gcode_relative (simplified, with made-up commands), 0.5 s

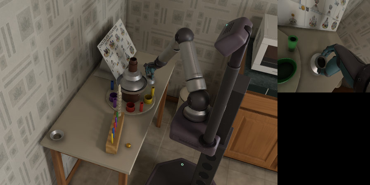R 502 -385 45, 1 0 -100, 76 -65 0, 50, tips 15 13 124, 24 77 125, 6 77 125, -10 40 60, -21 40 54. Base. Camera -116 1192 1398, 30 -68 -67, -89 -46 7

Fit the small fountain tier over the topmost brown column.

G91 G1 X-0.3 Y-0.2 Z60.3 A0.0 B0.0 C0.0 S34.9
M100 (index) 0.8 0.3 1.0
M100 (ring) -0.9 1.6 -3.1
M100 (little) -0.5 1.8 -3.1
